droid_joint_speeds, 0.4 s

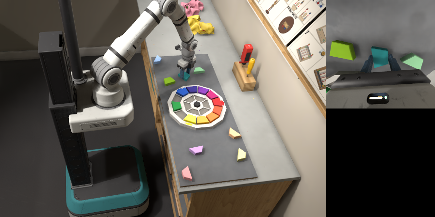R joints -29 49 103 -1 28 -93, 525 257 36, 0 -1 -100, 84 55 -1, 44. Torso joints 524. Base. Camera 26 -1119 1311, 18 65 -74, 98 -20 6

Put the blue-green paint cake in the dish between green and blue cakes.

[0.03, -0.19, 0.11, 0.01, 0.08, 0.12, 0.69, 0.000, 0.000, 0.000, 0.000]
